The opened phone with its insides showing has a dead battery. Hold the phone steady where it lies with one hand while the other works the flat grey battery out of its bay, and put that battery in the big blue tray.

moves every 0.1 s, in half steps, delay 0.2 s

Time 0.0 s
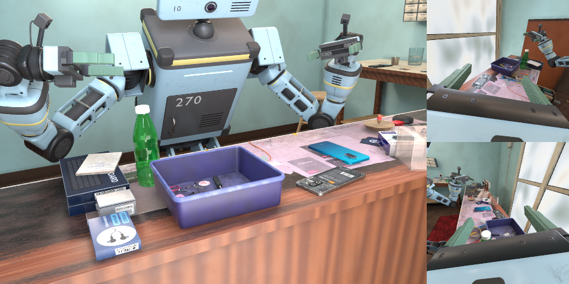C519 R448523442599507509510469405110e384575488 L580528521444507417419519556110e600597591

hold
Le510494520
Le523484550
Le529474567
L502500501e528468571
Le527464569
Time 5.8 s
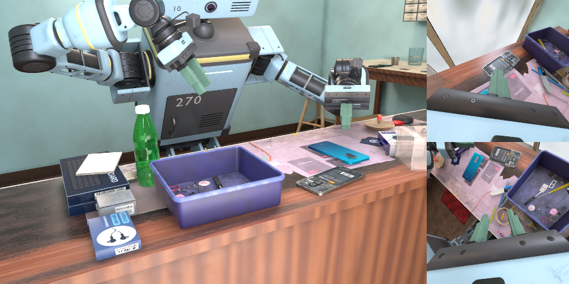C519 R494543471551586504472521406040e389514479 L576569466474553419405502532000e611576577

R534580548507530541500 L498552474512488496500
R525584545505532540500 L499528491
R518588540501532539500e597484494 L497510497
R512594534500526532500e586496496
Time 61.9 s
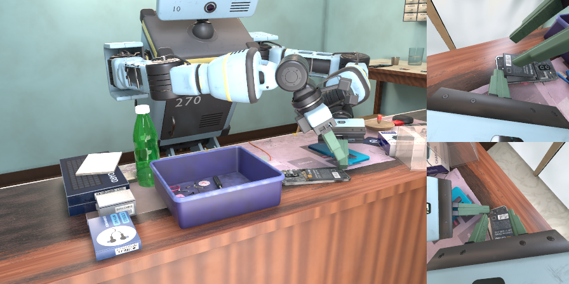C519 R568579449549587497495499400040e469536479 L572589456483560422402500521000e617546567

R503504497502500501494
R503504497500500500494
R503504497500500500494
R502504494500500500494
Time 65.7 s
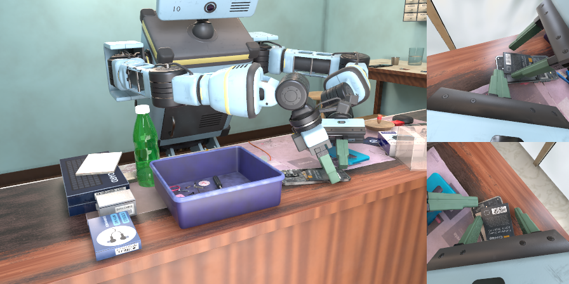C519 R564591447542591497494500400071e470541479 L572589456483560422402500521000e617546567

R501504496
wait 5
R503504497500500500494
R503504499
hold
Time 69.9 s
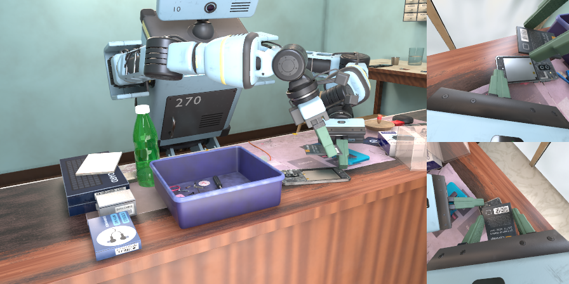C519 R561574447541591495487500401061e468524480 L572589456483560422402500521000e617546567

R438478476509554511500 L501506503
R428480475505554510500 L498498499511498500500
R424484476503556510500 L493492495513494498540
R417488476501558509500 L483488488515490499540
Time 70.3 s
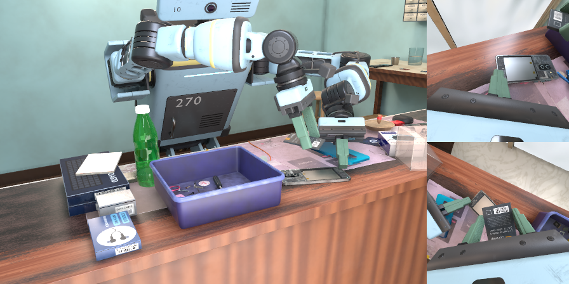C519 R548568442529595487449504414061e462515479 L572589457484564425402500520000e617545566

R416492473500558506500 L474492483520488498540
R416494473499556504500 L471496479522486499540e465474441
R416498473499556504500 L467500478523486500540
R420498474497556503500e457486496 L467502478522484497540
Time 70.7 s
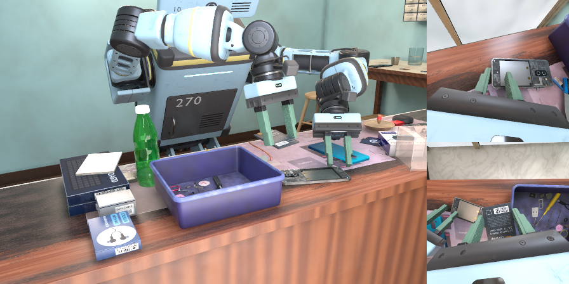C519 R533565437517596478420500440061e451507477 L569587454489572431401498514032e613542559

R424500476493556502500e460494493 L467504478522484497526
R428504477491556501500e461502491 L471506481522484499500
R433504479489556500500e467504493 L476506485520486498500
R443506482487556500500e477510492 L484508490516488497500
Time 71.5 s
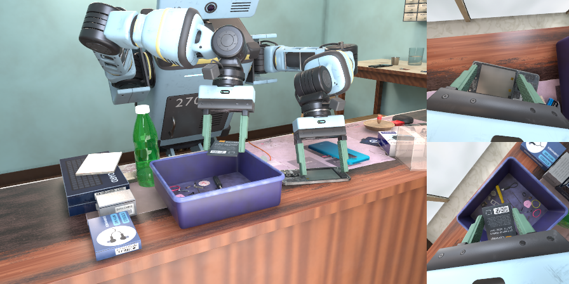C519 R501566427489592462403499525061e435505474 L558589447503589455400500493087e596535538

hold
R500500500500500500500
hold
R501504503
R506522508500504500500
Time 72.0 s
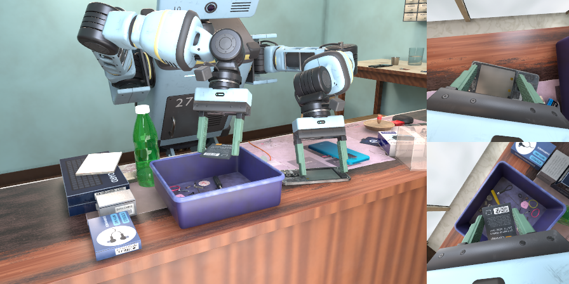C519 R498567426486591460405500532061e434504474 L558589447503589455400499493087e596535538

R510542514501506498500
R510554514
R507556509
R502554505
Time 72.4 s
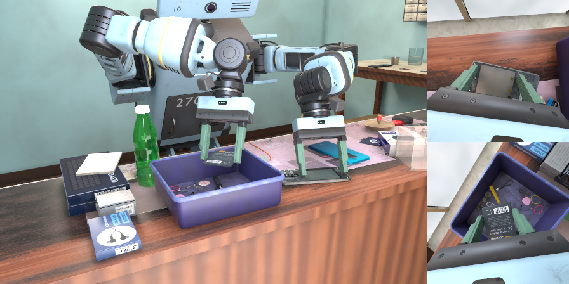C519 R500573428486591461406500534061e435506474 L558589447503589455400499493087e596535538

R501544503
R500524500
R500508500
hold
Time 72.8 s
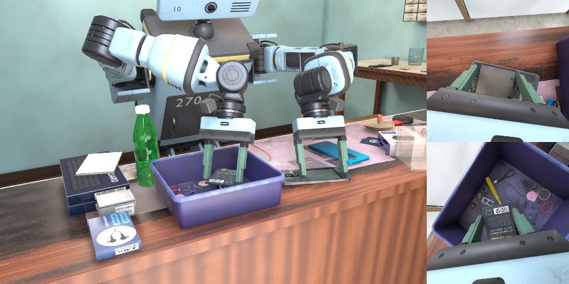C519 R500584429486591461406500534061e437511472 L558589447503589455400499493087e596535538

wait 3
R499498502
R499494504
hold
hold
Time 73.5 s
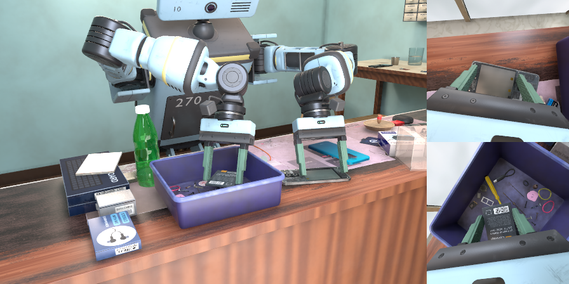C519 R500584429486591461406500534061e437512472 L558589447503589455400499493087e596535538

hold
R500502500
R500506500
R500510500
R501512498
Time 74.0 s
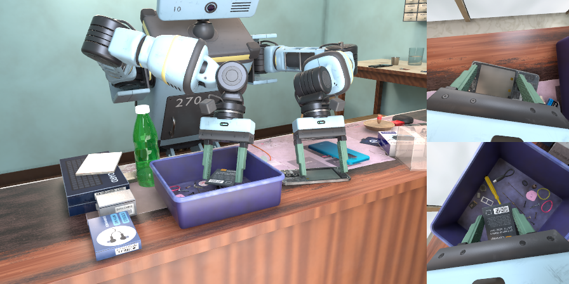C519 R500583429486591461406500534061e437512472 L558589447503589455400499493087e596535538

R501512498
R498510499499500502500
R498510499
R500510500
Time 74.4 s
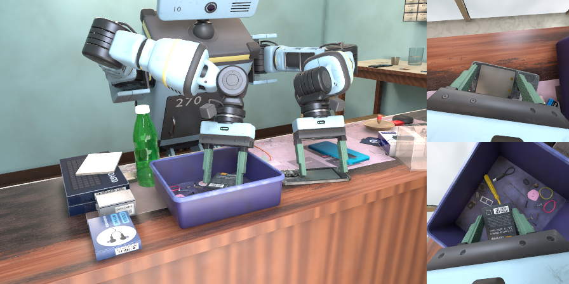C519 R500586429486591461406500534061e437513471 L558589447503589455400499493087e596536538

R500512500
R500512500
R500512500
R500500500
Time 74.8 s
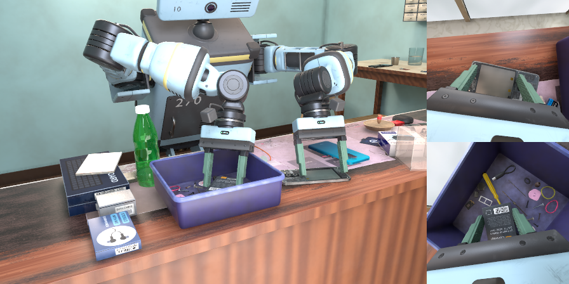C519 R500588429485591460406500534061e438514471 L558589447503589455400499493087e596535538

R500498500
hold
hold
hold
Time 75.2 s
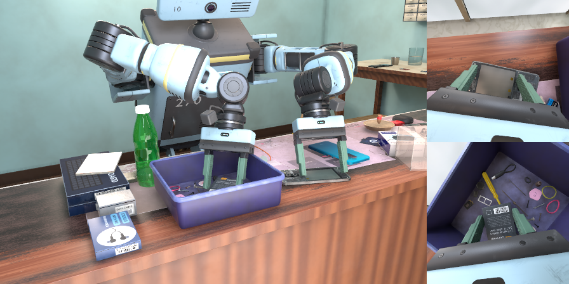C519 R500589429485591460406500534061e438514471 L558589447503589455400499493087e596536538

hold
R500500500500500500515
hold
hold
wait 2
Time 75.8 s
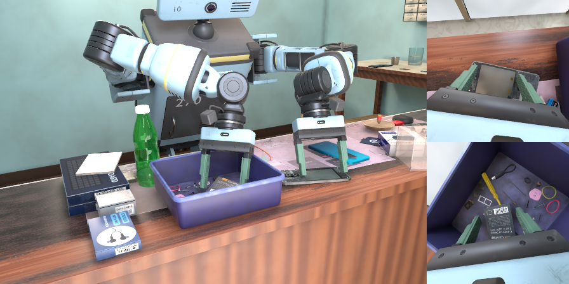C519 R500589429485591460406500534076e438514471 L558589447503589455400499493087e596536538

hold
R500498500
R500486500
R500470500
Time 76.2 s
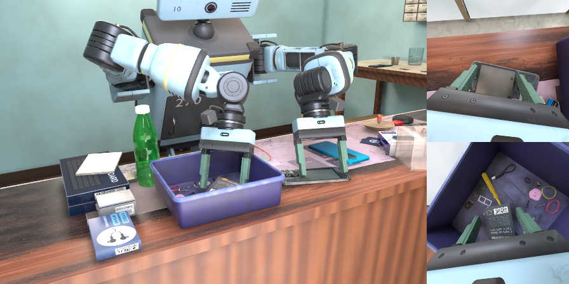C519 R500589429485591460406500534076e438514471 L558589447503589455400499493087e596536538

R499450502
R499432504
R493418514
R484414526
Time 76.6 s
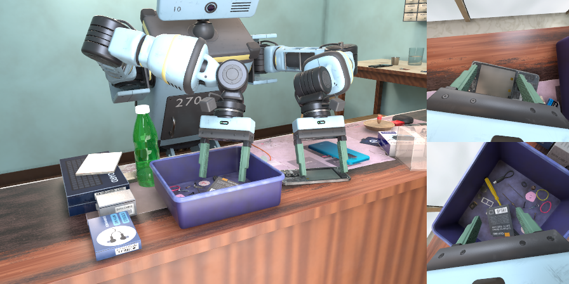C519 R500580429485591460406500534076e437512472 L558589447503589455400499493087e596536538

R475418542e458468511
R467426552e449482506
R465442553e452490504
R468456550e462490506
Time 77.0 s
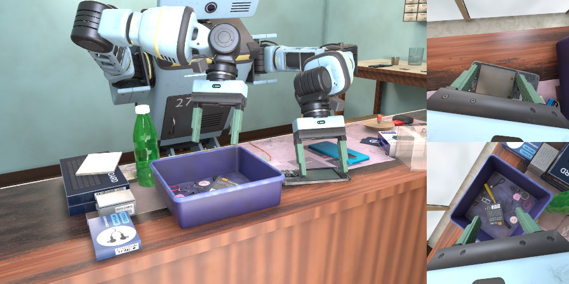C519 R496562436486591460406500534076e430503475 L558589447503589455400499493087e596536538

R481476531
R494492511
hold
hold
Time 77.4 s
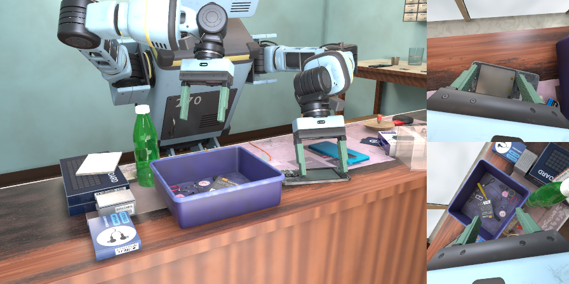C519 R490553445486590460406500534076e421501476 L558589447503589455400499493087e596536538

hold
hold
L500502500
L500506500
L500510500
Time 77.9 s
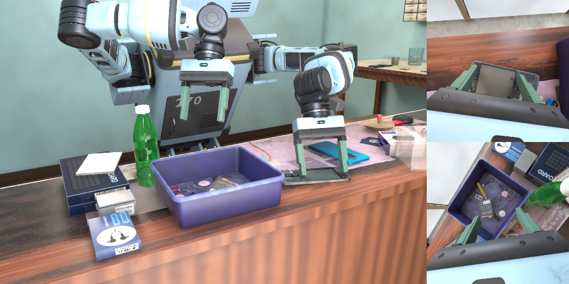C519 R490554445485591460406500534076e421501476 L558589447503589455400499493087e596536538

L500512500
L500514500
L500516500
hold
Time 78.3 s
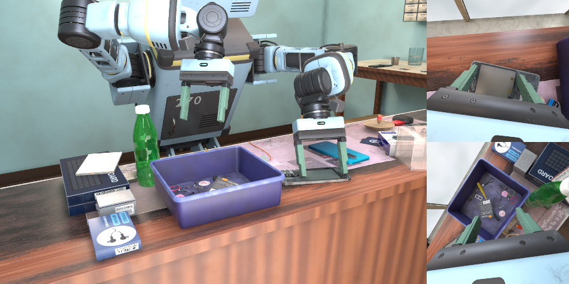C519 R490554445485591460406500534076e422501476 L558590447502589454400499493086e596536538

L500514500
L503514499503498499500
L507514498503492499500
L512514496503484499500
L518514496501480498500
L520514496501476498500
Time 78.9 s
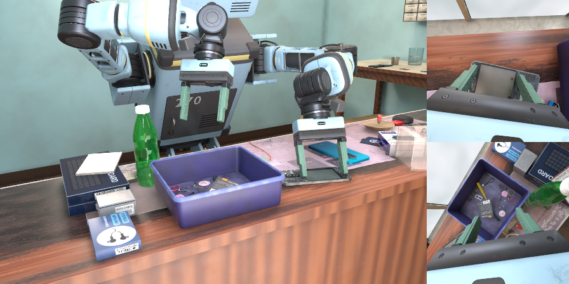C519 R490554445485591460406500534076e422501476 L558590447504589454401499489086e596536538

L523514495503472499500
L525514494503470499500
L525514496503470499500
L523514495503472499500
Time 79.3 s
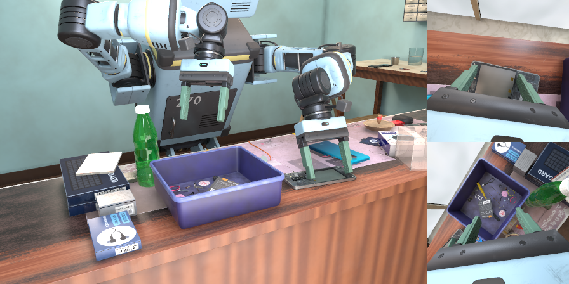C519 R490554445485591460406500534076e422501476 L562590445512589455404499472086e594536537

L523514495503472499500
L523514495500474500500
L518514496500476500500
L516514497503482499500
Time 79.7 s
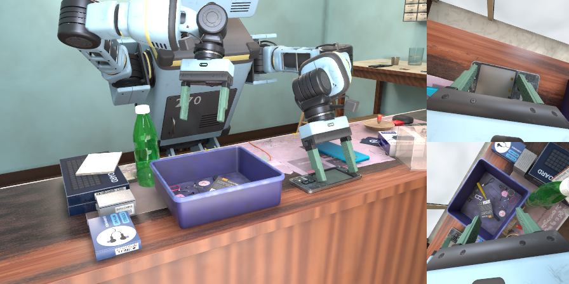C519 R490554445485591460406500534076e422501476 L566590444521589459412499453086e591536535

hold
L506514500502496501500
hold
hold
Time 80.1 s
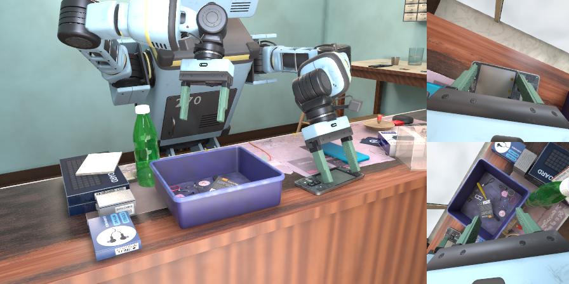C519 R490554445485591460406500534076e422501476 L568590443525589461417499445086e589536533

L504500501
L504484501
R500500500 L501458503
L500434511
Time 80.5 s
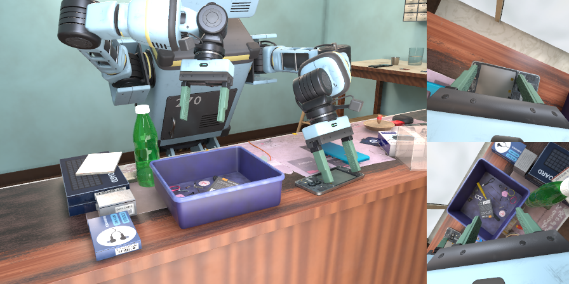C519 R490554445485591460406500534076e422501476 L568589444525589462417499444087e589536533

L505422527
L513420543
L519428560
L523436569
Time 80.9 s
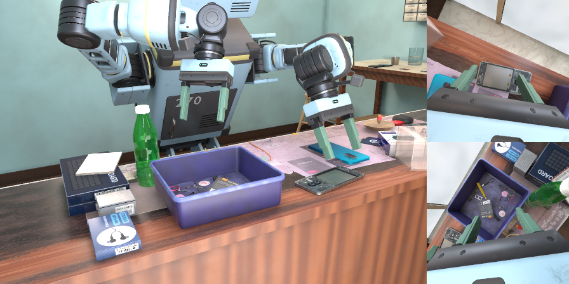C519 R490554445485591460406500534076e421501476 L569575448525589462417499444087e592529535

L519452566
L516468552e532480541
L507486528e516484522
L501496509
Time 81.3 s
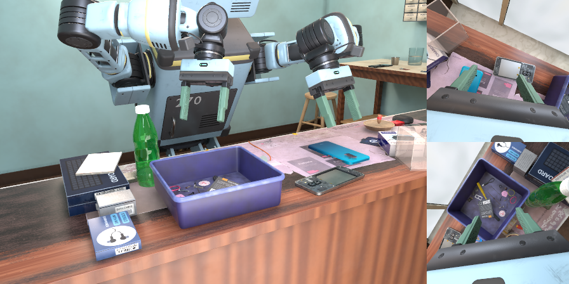C519 R490554445485591460406500534076e421501476 L573562462525589461417499444087e601522546

hold
hold
hold
hold
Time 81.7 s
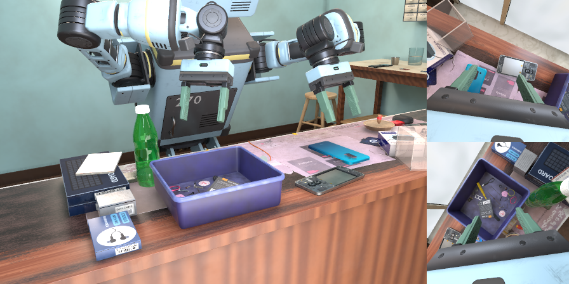C519 R490554445485591460406500534076e421501476 L574561464525589462417500444087e603520549

hold
hold
hold
hold
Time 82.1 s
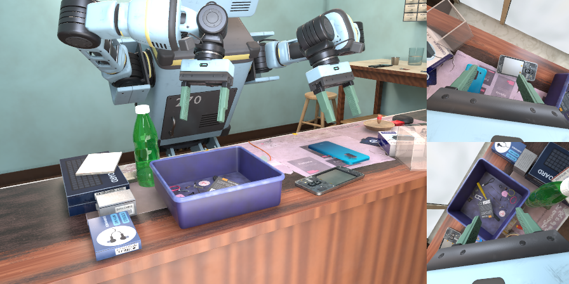C519 R490554445485591460406500534076e422501476 L574561464525589462417500444087e603520549

hold
hold
hold
hold
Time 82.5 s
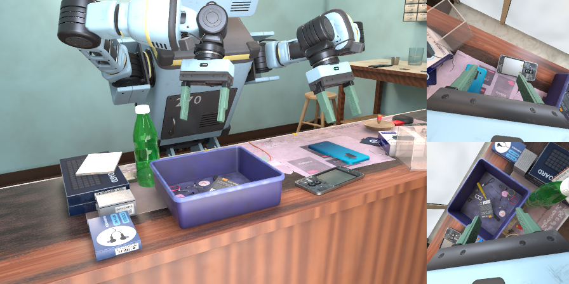C519 R490554445485591460406500534076e422501476 L574561464525589462417500444087e603520549

done
